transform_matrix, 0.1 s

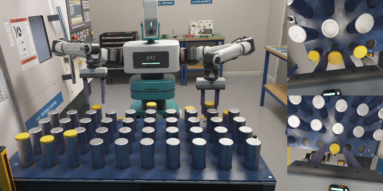R 420 -267 123, 17 0 -99, 0 -100 0, 70. L 416 293 61, -1 -1 -100, 0 -100 1, 50. Camera 1624 85 579, -94 -9 -34, -8 100 -4
right matrix: 0.985 0.001 0.171 0.420 0.001 -1.000 0.001 -0.267 0.171 -0.001 -0.985 0.123; gripper: 0.070
left matrix: 1.000 0.001 -0.005 0.416 0.001 -1.000 -0.005 0.293 -0.005 0.005 -1.000 0.061; gripper: 0.050

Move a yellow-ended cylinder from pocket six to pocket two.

right matrix: 0.985 0.001 0.172 0.419 0.000 -1.000 0.002 -0.268 0.172 -0.002 -0.985 0.123
left matrix: 1.000 0.001 -0.003 0.416 0.001 -1.000 -0.004 0.292 -0.003 0.004 -1.000 0.066; gripper: 0.036
